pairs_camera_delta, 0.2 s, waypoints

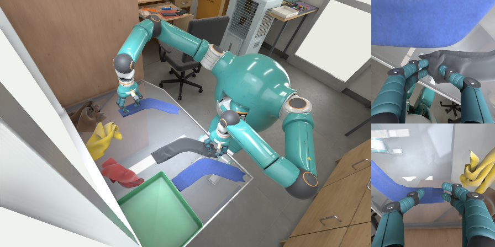R -259 -80 843, -12 61 78, -76 45 -47, 34, tips 0 -26 145, 12 25 147, -12 25 146. L 133 127 839, -12 61 78, -95 -31 9, 20, tips 0 19 145, 12 -17 147, -12 -18 146. Base. Camera 1574, 12 -61 -78

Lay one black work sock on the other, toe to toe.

R: position x=+0 y=+0 z=+0 grip=+1 thumb thumb_x=+0 thumb_y=+0 thumb_z=+0 index index_x=+0 index_y=+0 index_z=+0 middle middle_x=+0 middle_y=+0 middle_z=+0 | L: position x=-2 y=+1 z=+2 rotation rx=-0.1 ry=+0.2 rz=-0.2 grip=-7 thumb thumb_x=+0 thumb_y=-3 thumb_z=+1 index index_x=+0 index_y=+5 index_z=+0 middle middle_x=+0 middle_y=+4 middle_z=+0 | base forward=+0 left=+0 turn_left=+0.0
